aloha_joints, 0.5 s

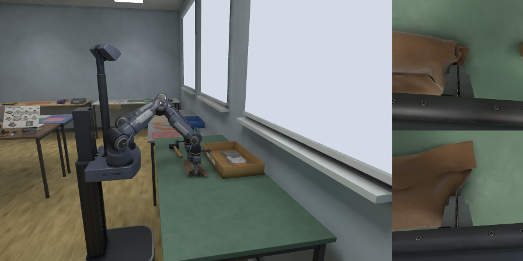R joints -37 73 -59 86 -132 -51 -28, 536 -161 33, 0 0 -100, 1 -100 0, 2. L joints -5 61 14 84 -43 50 45, 528 72 33, 0 0 -100, -1 100 0, 2. Torso joints 595. Base. Camera 260 -1587 688, 19 95 -25, 98 -19 0
[-0.079, 1.056, 0.236, 1.465, -0.757, 0.865, 0.788, 0.02, -0.646, 1.277, -1.026, 1.495, -2.301, -0.889, -0.482, 0.02, 0.595, 0.000, 0.000, 0.000]

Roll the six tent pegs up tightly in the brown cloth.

[-0.070, 1.078, 0.224, 1.462, -0.766, 0.841, 0.785, 0.00, -0.646, 1.277, -1.026, 1.495, -2.301, -0.889, -0.482, 0.00, 0.595, 0.000, 0.000, 0.000]
